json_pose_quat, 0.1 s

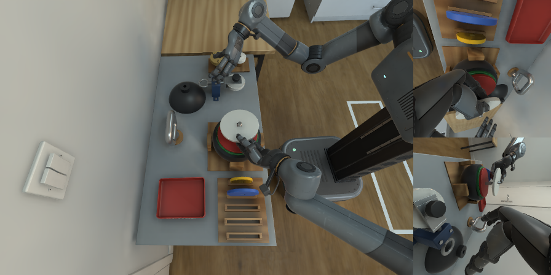R 657 -233 168, 74 -2 -67, 3 100 0, 96, tips 17 -13 122, 29 106 123, 6 107 125, -18 107 121. L 607 79 171, 61 -79 7, 6 14 99, 5, tips 16 -32 124, 24 -52 124, 6 -55 124, -13 -57 121. Camera 707 340 774, 1 -42 -91, -100 6 -4
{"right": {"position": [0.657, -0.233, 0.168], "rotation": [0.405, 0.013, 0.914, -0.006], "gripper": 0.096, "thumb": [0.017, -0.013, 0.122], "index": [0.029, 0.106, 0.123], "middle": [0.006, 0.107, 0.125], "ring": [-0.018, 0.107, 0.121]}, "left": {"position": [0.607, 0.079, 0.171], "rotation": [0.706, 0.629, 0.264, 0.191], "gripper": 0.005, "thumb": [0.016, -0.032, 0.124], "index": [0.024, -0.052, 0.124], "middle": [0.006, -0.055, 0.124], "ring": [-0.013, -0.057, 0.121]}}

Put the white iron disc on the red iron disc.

{"right": {"position": [0.656, -0.233, 0.169], "rotation": [0.406, 0.013, 0.914, -0.006]}, "left": {"position": [0.607, 0.077, 0.167], "rotation": [0.648, 0.687, 0.276, 0.180], "gripper": 0.000, "thumb": [0.026, -0.070, 0.105], "index": [0.023, -0.034, 0.115], "middle": [0.006, -0.044, 0.119], "ring": [-0.013, -0.051, 0.119]}}
